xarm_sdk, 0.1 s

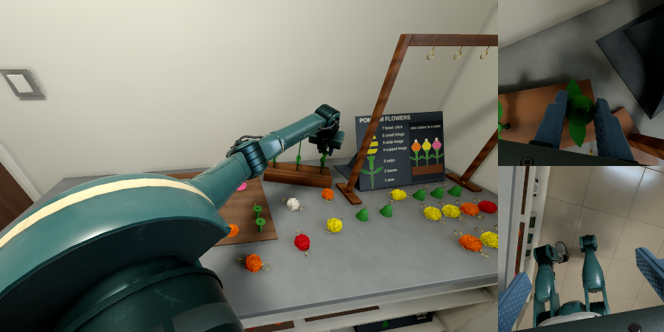R 388 -151 374, 0 0 -100, 0 -100 0, 110. L 714 436 147, 54 19 -82, 35 -94 1, 28. Base. Head 55 32. Camera 81 73 497, 49 69 -54, 82 -58 0
right.set_servo_cartesian([388.4, -151.0, 374.2, 180.0, 0.0, 0.0])
right.set_gripper_position(850)
left.set_servo_cartesian([714.0, 436.4, 147.3, 179.0, -35.1, 21.1])
left.set_gripper_position(218)
base.move(0.0, 0.0, 0.0)
head.move(54.7, 32.4)

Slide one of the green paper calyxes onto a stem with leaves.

right.set_servo_cartesian([388.1, -151.2, 374.2, 180.0, 0.0, 0.0])
left.set_servo_cartesian([714.0, 436.5, 134.2, 178.9, -35.1, 21.1])
left.set_gripper_position(182)
base.move(0.1, 0.1, 0.0)
